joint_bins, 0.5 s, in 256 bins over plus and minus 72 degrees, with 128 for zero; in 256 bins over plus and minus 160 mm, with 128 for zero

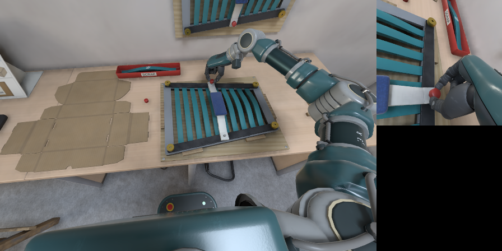R joints 70 48 -70 78 98 -61 -38, 624 -175 59, 0 0 -100, 49 87 0, 5, tips 15 34 124, 15 63 125, 7 45 63, -10 42 56, -22 42 51. Torso joints 598. Base. Head -6 60. Camera 120 -10 533, 49 -5 -87, -10 -100 0

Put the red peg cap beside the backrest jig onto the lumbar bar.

127 128 128 127 128 129 127 0 128 128 128 128 128 128 128 128 128 128 128 128 128 128 128 128 128 128 128 128 128
